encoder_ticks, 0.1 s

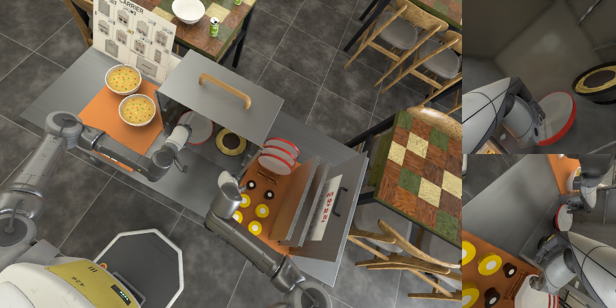R joints 74 52 -82 126 41 -73 0, 627 -117 183, 57 -47 -67, 21 88 -44, 28, tips 15 28 134, 26 73 136, 7 72 135, -11 43 71. L joints 50 48 -77 114 -8 -87 102, 676 187 116, 48 13 -87, -84 -22 -49, 0, tips 22 -48 87, 19 -50 134, 7 -47 80, -11 -44 71. Torso joints 749. Base. Camera 356 -91 1077, 36 8 -93, 60 -78 17
2893,2640,1114,3483,2516,1222,2045,28,15,28,134,26,73,136,7,72,135,-11,43,71,2617,2599,1169,3344,1962,1060,3207,0,22,-48,87,19,-50,134,7,-47,80,-11,-44,71,749,0,0,2048

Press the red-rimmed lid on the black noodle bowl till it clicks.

2857,2703,1175,3465,2548,1249,2141,28,15,28,134,26,72,136,7,72,135,-11,43,71,2629,2597,1172,3292,1970,1107,3209,0,22,-48,87,19,-52,135,7,-47,80,-10,-43,72,750,0,0,2048
